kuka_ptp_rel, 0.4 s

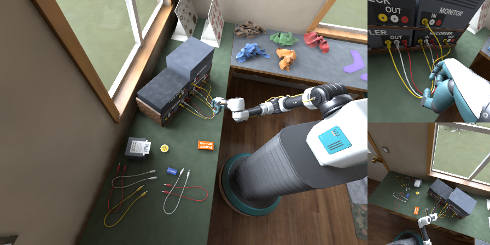R joints -6 27 115 -10 -95 101, 380 -435 107, 32 4 -95, 0 -100 -4, 11, tips 17 28 106, 17 66 108, 7 44 74, -10 40 66, -21 40 59. Torso joints 366. Base. Camera 730 123 1054, -13 -46 -88, -98 21 3

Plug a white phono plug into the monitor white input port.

PTP_REL {A1 0.64, A2 -1.24, A3 0.04, A4 -1.31, A5 -0.53, A6 -1.03}
SET_base({forward 24.7, left 47.1, turn_left 2.84})
